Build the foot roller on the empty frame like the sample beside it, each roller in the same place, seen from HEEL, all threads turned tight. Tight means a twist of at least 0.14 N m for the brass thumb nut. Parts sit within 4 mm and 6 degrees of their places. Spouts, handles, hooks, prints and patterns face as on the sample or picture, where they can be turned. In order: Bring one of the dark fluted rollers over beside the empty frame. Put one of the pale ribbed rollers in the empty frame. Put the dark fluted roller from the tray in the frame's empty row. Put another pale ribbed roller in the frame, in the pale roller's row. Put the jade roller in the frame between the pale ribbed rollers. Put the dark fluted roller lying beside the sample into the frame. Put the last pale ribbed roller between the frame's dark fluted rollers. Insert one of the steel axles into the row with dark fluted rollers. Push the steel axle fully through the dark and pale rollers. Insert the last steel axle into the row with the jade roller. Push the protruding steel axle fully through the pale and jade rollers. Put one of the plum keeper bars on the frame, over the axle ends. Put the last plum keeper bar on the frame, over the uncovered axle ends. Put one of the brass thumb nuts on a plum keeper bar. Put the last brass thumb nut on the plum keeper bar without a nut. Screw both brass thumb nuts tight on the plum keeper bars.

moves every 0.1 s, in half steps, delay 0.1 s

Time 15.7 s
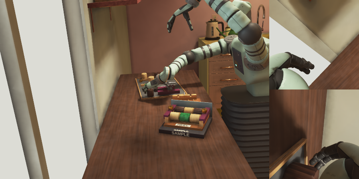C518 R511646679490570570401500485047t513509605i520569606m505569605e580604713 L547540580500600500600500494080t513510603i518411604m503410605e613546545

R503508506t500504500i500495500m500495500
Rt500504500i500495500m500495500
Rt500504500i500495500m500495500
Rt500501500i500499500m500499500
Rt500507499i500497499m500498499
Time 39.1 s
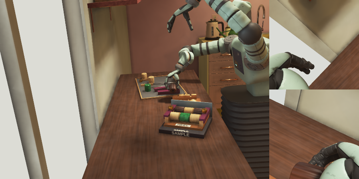C518 R545635651498590457401502510036t513514604i520563605m505562605e584600743 L547540580500600500600500494080t513510603i518411604m503410605e613546545

R516500383463498507500e493550426
R516500395466498506500e498542434
R514500414472498505500
R511498440480500504500
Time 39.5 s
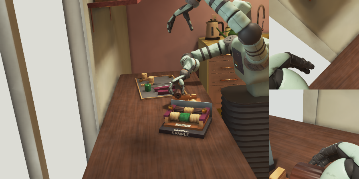C518 R548635626496576435400501508036t512514604i520563605m505562605e582610728 L547540580500600500600500494080t513510603i518411604m503410605e613546545

R506498465488500503500
R504498485
R502498498498500500500
R502498502498500500500
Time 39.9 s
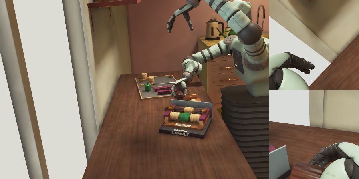C518 R549635618495571430400500508036t512514604i520563605m505562605e583614721 L547540580500600500600500494080t513510603i518411604m503410605e613546545

hold
hold
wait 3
R502496504
hold
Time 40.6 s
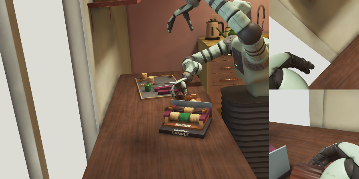C518 R549635618495571430400500508036t512514604i520563605m505562605e583615721 L547540580500600500600500494080t513510603i518411604m503410605e613546545

hold
hold
R502506502498500500500
R502518502496500500500
R504530502494498501500
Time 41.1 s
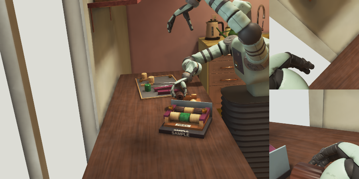C518 R549635619495570429400500508036t512514604i520563605m505562605e583616721 L547540580500600500600500494080t513510603i518411604m503410605e613546545

R504538500
R502534500498500500500e508518499
R502528500e506512499
R502520500e506510497
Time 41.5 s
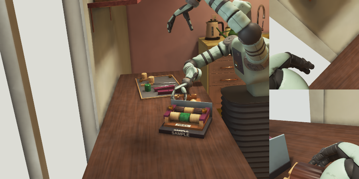C518 R549643618495568427400500507036t512514604i520563605m505562605e586621722 L547540580500600500600500494080t513510603i518411604m503410605e613546545

R502514500t500512498i500494499m500493498e504506498
Rt500504500i500498500m500498500
Rt500499500i500501500m500501500
R502498502t500499500i500502500
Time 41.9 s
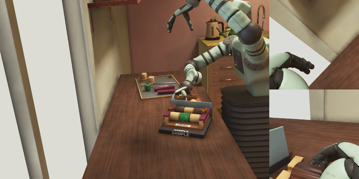C518 R549647618495568427400500507037t512514604i520563605m505562605e587622721 L547540580500600500600500494080t513510603i518411604m503410605e613546545

Rt500499500i500502500m500502500
Rt500498500i500502500m500502500
Rt500495500i500505500m500506500
Rt500496500
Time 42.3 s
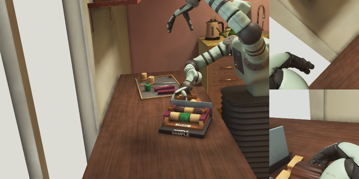C518 R549647618495568427400500507041t512512604i520565605m505565605e587622721 L547540580500600500600500494080t513510603i518411604m503410605e613546545

Rt501498500
hold
hold
hold
R502482502
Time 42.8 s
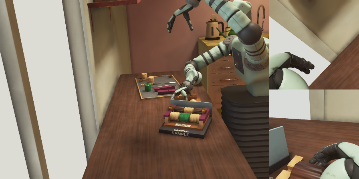C518 R549647618495568427400500507049t513508604i520570605m505570605e587622721 L547540580500600500600500494080t513510603i518411604m503410605e613546545

R501468508502500500500t500498500i500502500m500502500
R496460531512500501500t500497500i500503500m500503500
R489456558522500499500i500503500
R480468587534500498500e482432551
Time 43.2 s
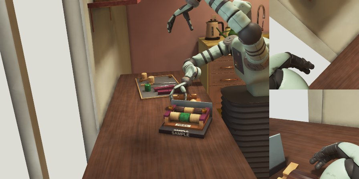C518 R548641622495573432400500507053t513507604i520572605m505572605e585619723 L547540580500600500600500494080t513510603i518411604m503410605e613546545

R475482610542498497500e485426560
R472488620546498497500e493430561
R470490620548498498500
R470490620550498498500
